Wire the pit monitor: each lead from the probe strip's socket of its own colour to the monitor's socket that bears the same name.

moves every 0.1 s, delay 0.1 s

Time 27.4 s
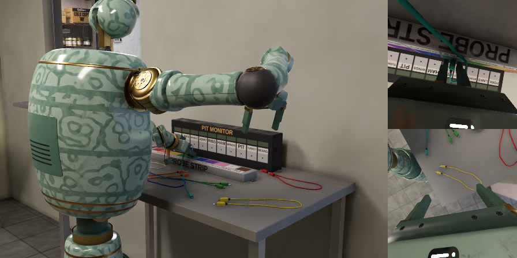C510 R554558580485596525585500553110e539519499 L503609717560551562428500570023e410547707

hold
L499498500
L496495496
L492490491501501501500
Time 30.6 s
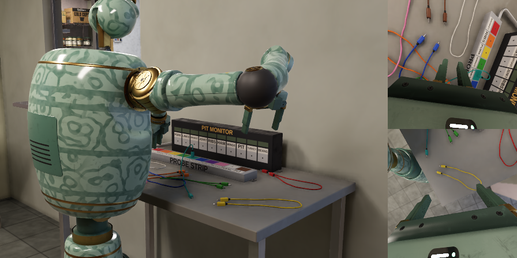C510 R554558580485596525585500553110e539518499 L465593688489588546559468574023e421513706

L490513493495510515500
L490512493494510514500
L490511494494510513500
L491510494495509511500
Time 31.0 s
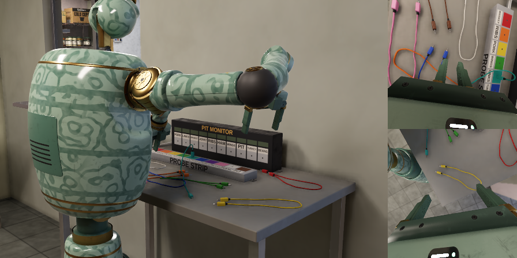C510 R554558580485596525585500553110e539518499 L461598685477588542575488565023e425517705

L494507495497506508500
L496504497498504505500
L498502499499502503500
hold
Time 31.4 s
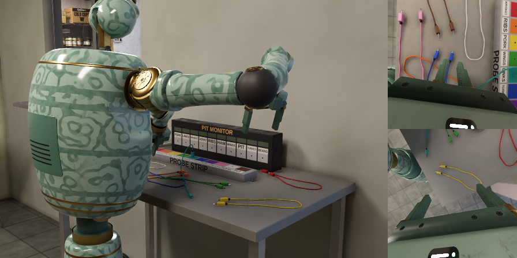C510 R555558580485596525585500553110e539518499 L458601683471587541581500558023e427520704

hold
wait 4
L498504501
L497510503500501500500
L495518507500502500500
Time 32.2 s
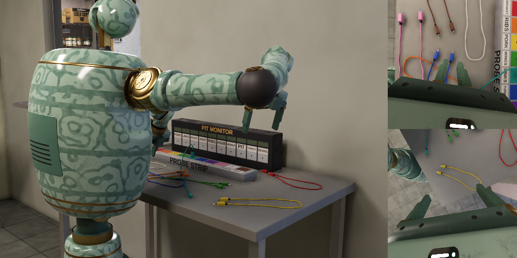C510 R554558580485596525585500553110e539518499 L458603684471586541581500558023e427521704

L493523509500503500500
L493523508500504500500
L494521506500504500500
L496517504
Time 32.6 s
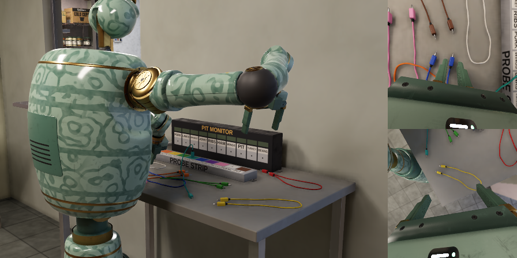C510 R554558580485596525585500553110e539518499 L456612687472586542584500554023e424528705

L498514502
L499511501
L499510500
L499507499
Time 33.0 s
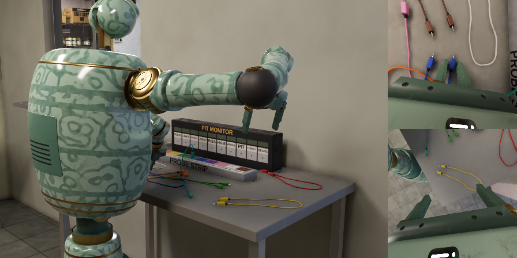C510 R554558580485596525585500553110e539518499 L455618688473586543585501553023e423533705

L500504499
hold
L500502500500500500477
hold
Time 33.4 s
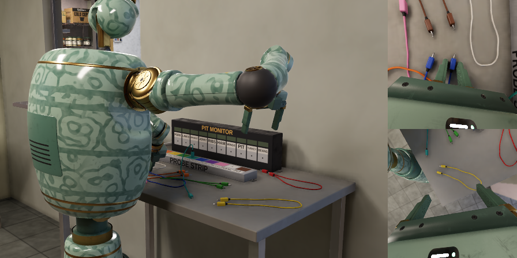C510 R554558580485596525585500553110e539518499 L455619688473586543585500553023e423534705

hold
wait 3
L499496499
L500487499499500499500
L504474499498499497500
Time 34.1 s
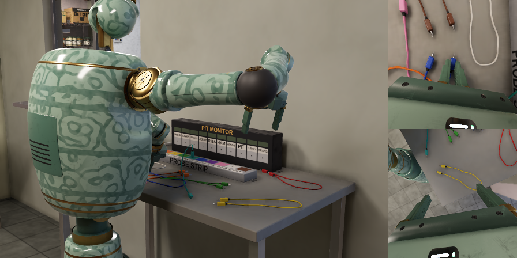C510 R554558580485596525585500553110e539518499 L455619688473586543585500553011e423534705

L507465497496497494500
L513464494493495490500
L517468492491494488500
L518471492490494487500
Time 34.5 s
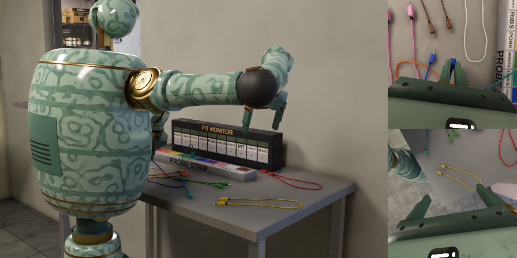C510 R554558580485595525585500553110e539518499 L458606687480591537582496557011e418525708

L519471492489494486500
L519472492488493486500
L519472492488493487500
L519472491488493487500
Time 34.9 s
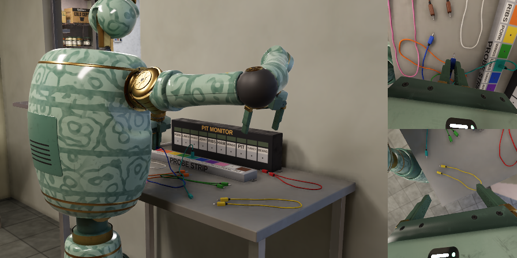C510 R554558580485596525585500553110e539518499 L466593683496598520575490565011e410521710

L518471491488493487500
L517470490488493488500
L515468489487493488500
L513465488487493488500
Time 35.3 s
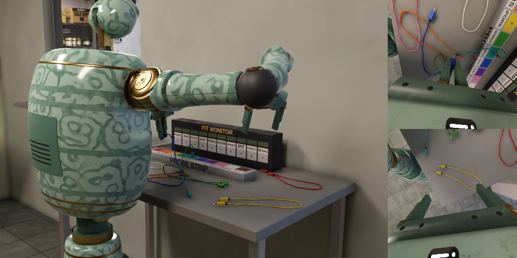C510 R554558580485596525585500553110e539518499 L475579678515599500565490576011e401518711

L510462487486493489500
L507459485486493490500
L504457484486494490500e481490500
L500453482486494490500e480489499
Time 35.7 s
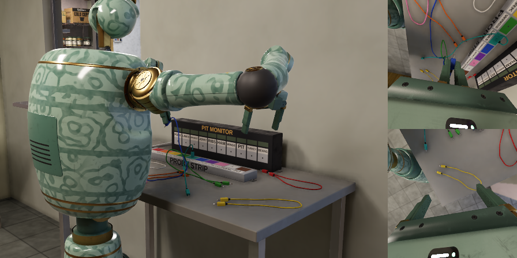C510 R554558580485596525585500553110e539518499 L479565673529594485556495583011e396516711

L496451480485494490500e479490498
L492450479485494491500e479489497
L490450479486495492500
L488450479488496493500
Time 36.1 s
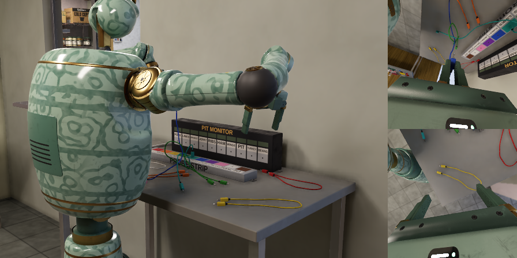C510 R554558580485596525585500553110e539518499 L477544665544584470549506587011e387511711

L486451478488497493500
L484451478488497493500
L484450479488497494500e483488494
L484450479488497494500
